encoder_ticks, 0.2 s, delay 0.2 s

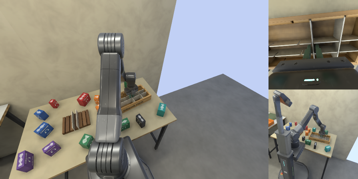R joints 28 56 85 1 39 -33, 490 -296 50, 0 1 -100, 8 -100 -1, 16. Torso joints 524. Base. Camera -94 -38 769, 64 -32 -70, -44 -90 0
2361,2686,3011,2055,2495,1675,16,524,0,0,2048

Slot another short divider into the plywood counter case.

2359,2632,3016,2055,2546,1678,19,524,0,0,2048
